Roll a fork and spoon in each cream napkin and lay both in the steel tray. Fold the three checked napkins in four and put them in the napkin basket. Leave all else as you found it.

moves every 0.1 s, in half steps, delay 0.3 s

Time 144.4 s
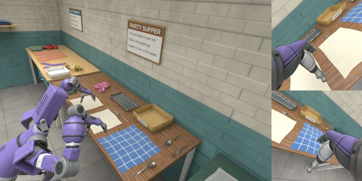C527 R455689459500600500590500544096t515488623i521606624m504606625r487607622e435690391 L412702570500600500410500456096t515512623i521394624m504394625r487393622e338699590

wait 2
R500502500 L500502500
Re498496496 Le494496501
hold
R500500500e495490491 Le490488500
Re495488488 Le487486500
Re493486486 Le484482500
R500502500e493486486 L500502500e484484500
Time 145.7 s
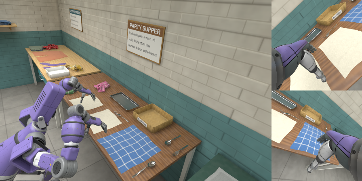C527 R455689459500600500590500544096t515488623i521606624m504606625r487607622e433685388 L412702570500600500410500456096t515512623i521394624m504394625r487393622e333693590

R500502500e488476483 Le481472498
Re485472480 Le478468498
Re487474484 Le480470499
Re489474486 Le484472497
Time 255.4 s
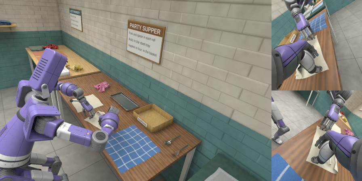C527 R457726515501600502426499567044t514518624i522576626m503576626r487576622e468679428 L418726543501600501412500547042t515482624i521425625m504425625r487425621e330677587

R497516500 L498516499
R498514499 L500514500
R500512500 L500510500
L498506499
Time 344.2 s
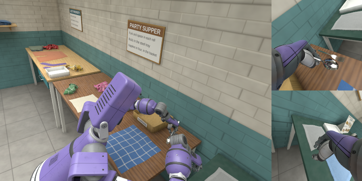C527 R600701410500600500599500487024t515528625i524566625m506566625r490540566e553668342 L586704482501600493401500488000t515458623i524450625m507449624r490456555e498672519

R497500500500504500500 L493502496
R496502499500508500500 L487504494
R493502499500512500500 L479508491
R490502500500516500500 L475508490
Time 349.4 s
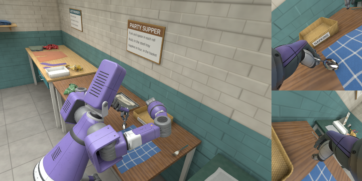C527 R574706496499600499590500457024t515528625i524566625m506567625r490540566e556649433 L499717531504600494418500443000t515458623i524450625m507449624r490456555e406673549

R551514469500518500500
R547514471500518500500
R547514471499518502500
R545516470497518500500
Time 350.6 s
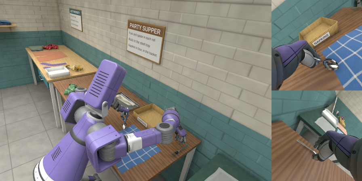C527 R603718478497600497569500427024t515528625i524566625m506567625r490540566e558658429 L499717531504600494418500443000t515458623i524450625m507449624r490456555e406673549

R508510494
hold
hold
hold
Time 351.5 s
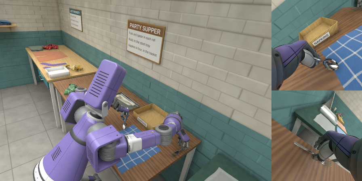C527 R607724474496600496564500423024t515528625i524566625m506567625r490540566e558662430 L499717531504600494418500443000t515458623i524450625m507449624r490456555e406673549

R501520498
R501520498
R500516500
R499512502
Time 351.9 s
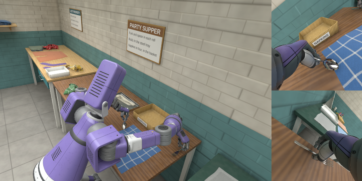C527 R607728474496600497564500423024t515528625i524566625m506567625r490540566e558663430 L499717531504600494418500443000t515458623i524450625m507449624r490456555e406673549

R500508500
R500504500
hold
hold
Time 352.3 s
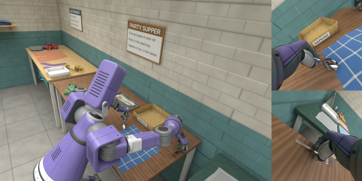C527 R607731474496600497564500423024t515528625i524566625m506567625r490540566e557665431 L499717531504600494418500443000t515458623i524450625m507449624r490456555e406673549

Rt500506499i500496500m500496500
hold
Rt500506500i500496500m500495500
Ri500496500m500495500
Rt500503500i500496500m500495500
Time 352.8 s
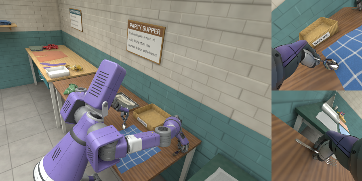C527 R607731474496600497564500423017t515532624i524563625m506564625r490540566e557665431 L499717531504600494418500443000t515458623i524450625m507449624r490456555e406673549

Rt500505500i500496500m500495500
Ri500496500m500495500
Rt500505500i500496500m500495500
Rt500500499i500495500m500500499
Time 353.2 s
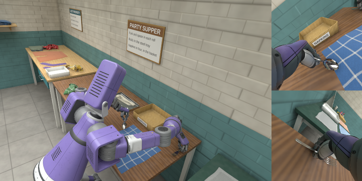C527 R607731474496600497564500423008t515536624i524559625m506558625r490540566e557665431 L499717531504600494418500443000t515458623i524450625m507449624r490456555e406673549

Rt500505499i500499500m500498499
Rt500511497i499497499m500496498r500500498
Rt501516494i498496497m500493497r500500497
Rt501516494i498494497m499493497r500500497
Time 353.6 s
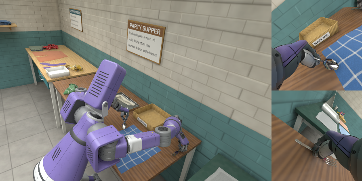C527 R607731474496600497564500423005t515536625i524556626m506556625r490540566e557665431 L499717531504600494418500443000t515458623i524450625m507449624r490456555e406673549

Ri499493497m499492496r500500497
Rr500500497
Rr500500497
Rr500500497
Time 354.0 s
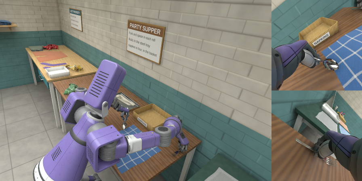C527 R607731474496600497564500423003t515538624i523557625m506556625r490540563e557665431 L499717531504600494418500443000t515458623i524450625m507449624r490456555e406673549

hold
Rm499492497r500501497
hold
hold
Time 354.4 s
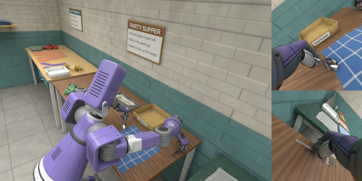C527 R607731474496600497564500423003t515538624i524556625m506555625r490540559e557665431 L499717531504600494418500443000t515458623i524450625m507449624r490456555e406673549

Rt502515495r500501499
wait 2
R499488502
R497476503499498502500
R491464505499490502500
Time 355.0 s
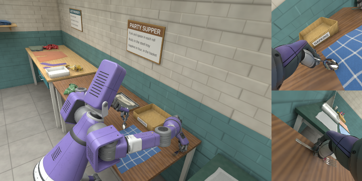C527 R607731474496600497564500423003t515538624i524556625m506555626r490542556e557665431 L499717531504600494418500443000t515458623i524450625m507449624r490456555e406673549

R482460506498480499500
R468460507500472500500
R456464510500468500500
R452474508499466502500e511466465
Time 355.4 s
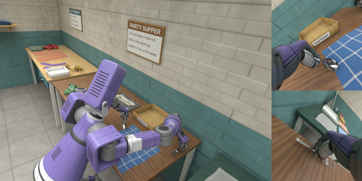C527 R605725475496600496570500428003t516538624i524556625m506555626r490542556e559661428 L499717531504600494418500443000t515458623i524450625m507449624r490456555e406673549

R455484505499468502500e508472468
R459490500499468502500
R461496497502468501500
R463496495502468501500
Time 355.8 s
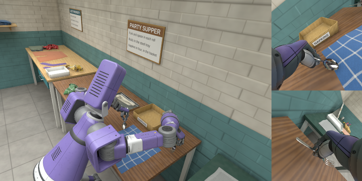C527 R596719477498600495584499446003t516538624i524556625m506555626r490542556e561654420 L499717531504600494418500443000t515458623i524450625m507449624r490456555e406673549

R461498491500468500500
R461498491500466500500
R462496490499468502500
R462496490499468502500
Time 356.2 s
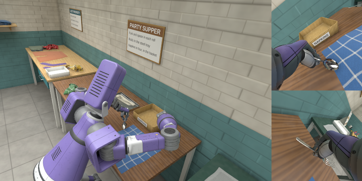C527 R588718476499600495595499468003t516538624i524556625m506555626r490542556e563653413 L499717531504600494418500443000t515458623i524450625m507449624r490456555e406673549

R462498490500468500500
R462500487500468500500e502490466
R463500485499468502500e502488463
R466498485499468502500e501492464
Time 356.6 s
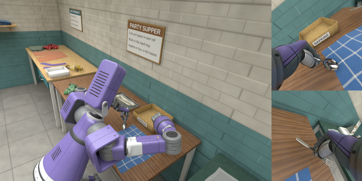C527 R580718474500600495600499491003t516538624i524556625m506555626r490542556e564651405 L499717531504600494418500443000t515458623i524450625m507449624r490456555e406673549

R467500486500466500500e500496462
R469500487502466501500
R470500486499468502500
R473498486499468502500
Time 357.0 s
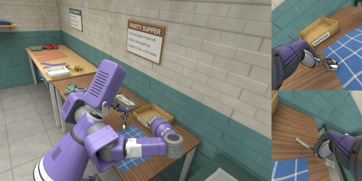C527 R572718471502600495599499516003t516538624i524556625m506555626r490542556e564650398 L499717531504600494418500443000t515458623i524450625m507449624r490456555e406673549

R475498487500466500500
R476500488502468501500
R476500488500468500500
R480500489500470500500
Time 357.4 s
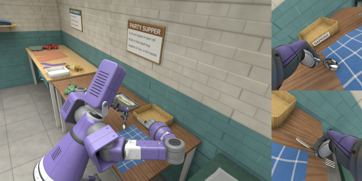C527 R567717468502600495592500539003t516538624i524556625m506555626r490542556e564650390 L499717531504600494418500443000t515458623i524450625m507449624r490456555e406673549

R485500490500474500500e496498471
R489502491499480502500e493492477
R492500494499486502500t501515495i498492498m500491496r500501499e496496486
hold
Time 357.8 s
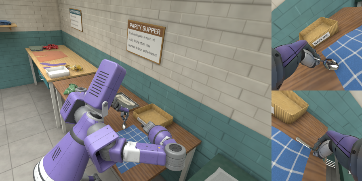C527 R562717466504600496582500557003t516538624i524556625m506555626r490542556e563651383 L499717531504600494418500443000t515458623i524450625m507449624r490456555e406673549

hold
hold
hold
hold
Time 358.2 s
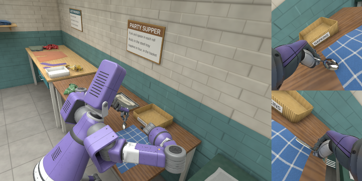C527 R561717465503600495578500563003t515538625i524556626m507555626r490543555e562650381 L499717531504600494418500443000t515458623i524450625m507449624r490456555e406673549

B499503500
B498505500
B498508500
B497509500
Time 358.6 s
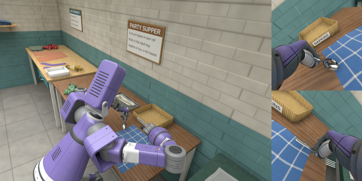C527 R561718465503600495578500562003t515537625i524556626m507555626r490543555e562650381 L498717531504600494418500443000t515458623i524450625m507449624r490456555e406673549

B497511500
B496513500
B495516500
B495518500
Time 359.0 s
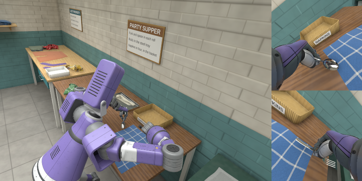C527 R558717467503600495578500562003t515538625i524556626m507555626r490543555e559650383 L495717534504600494418500443000t515458623i524450625m507449624r490456555e402673551

R499500502501500498500 B494519501
B494521501
B493523500
B493525500
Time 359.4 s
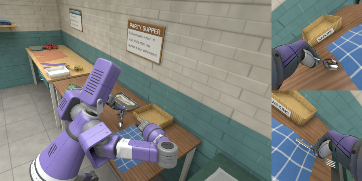C527 R552717472504600496578500562003t515537625i524556626m507555626r490543555e553650388 L489717538504600494418500443000t515458623i524450625m507449624r490456555e396673556

B492527500
B491528501
B491529501
B490531501
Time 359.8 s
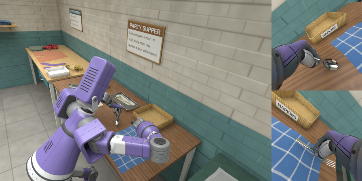C527 R543718478504600496578500562003t515537625i524556626m507555626r490543555e544650394 L480717545504600494418500443000t515458623i524450625m507449624r490456555e387673562

B490533500
B490535500
B490536500
B489536501
